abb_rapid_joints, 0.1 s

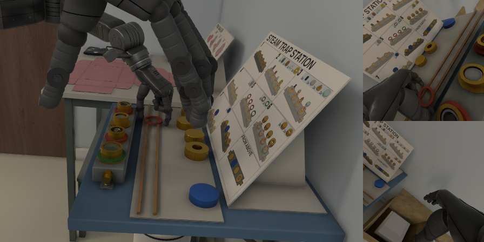R joints 106 60 -55 99 -101 104 -147, 473 -339 283, 0 0 -100, 100 0 0, 96, tips 15 -12 123, 21 106 124, 4 106 125, -13 107 122, -28 104 102. L joints 105 55 -105 102 81 -47 22, 542 209 19, 0 0 -100, -87 50 0, 40, tips 15 -9 124, 15 -84 125, 6 -44 74, -10 -40 66, -21 -39 60. Torso joints 244. Base. Camera 478 -603 386, 15 90 -41, 99 -12 11
T_ROB_R: MoveAbsJ [106.3,60.2,-54.5,98.9,-100.6,104.4,-146.6], vmax, fine, tool0;
T_ROB_R: g_MoveTo 96.0;
T_ROB_R: Set_thumb [15.0,-12.0,123.1];
T_ROB_R: Set_index [21.1,105.7,124.2];
T_ROB_R: Set_middle [4.0,106.3,125.3];
T_ROB_R: Set_ring [-12.5,106.7,121.6];
T_ROB_R: Set_little [-28.1,104.4,102.2];
T_ROB_L: MoveAbsJ [104.9,54.7,-104.6,102.1,81.4,-47.4,22.2], vmax, fine, tool0;
T_ROB_L: g_MoveTo 39.9;
T_ROB_L: Set_thumb [15.0,-9.0,124.2];
T_ROB_L: Set_index [14.7,-84.0,125.5];
T_ROB_L: Set_middle [6.3,-43.7,74.2];
T_ROB_L: Set_ring [-9.6,-40.4,65.7];
T_ROB_L: Set_little [-21.5,-38.9,59.8];
Set_torso [244.2];
Set_base [0.0,0.0,0.0];

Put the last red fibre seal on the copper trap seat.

T_ROB_L: MoveAbsJ [104.8,54.8,-104.4,101.8,82.5,-47.3,20.4], vmax, fine, tool0;
T_ROB_L: g_MoveTo 34.9;
T_ROB_L: Set_thumb [15.0,-14.0,124.2];
T_ROB_L: Set_index [14.7,-80.0,125.5];
T_ROB_L: Set_middle [6.3,-44.0,73.8];
T_ROB_L: Set_ring [-9.7,-40.7,65.0];
T_ROB_L: Set_little [-21.6,-39.4,59.6];
Set_base [0.1,0.0,0.0];
